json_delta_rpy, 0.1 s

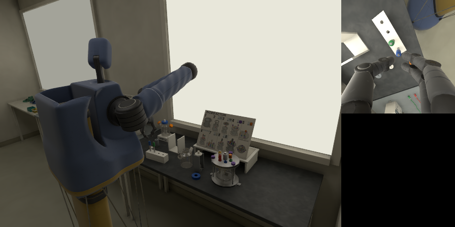R 509 259 206, 0 -1 -100, -93 38 0, 17, tips 0 -20 177, 15 19 178, -15 19 178. Base. Camera -448 -1109 954, 63 71 -33, 73 -68 -6

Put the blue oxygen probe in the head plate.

{"arm": {"position": {"x": -0.1, "y": -0.5, "z": -5.0}, "grip": 0.12, "thumb": {"thumb_x": 0.0, "thumb_y": -2.0, "thumb_z": 0.0}, "index": {"index_x": 0.0, "index_y": 2.1, "index_z": 0.0}, "middle": {"middle_x": 0.0, "middle_y": 1.5, "middle_z": 0.0}}}
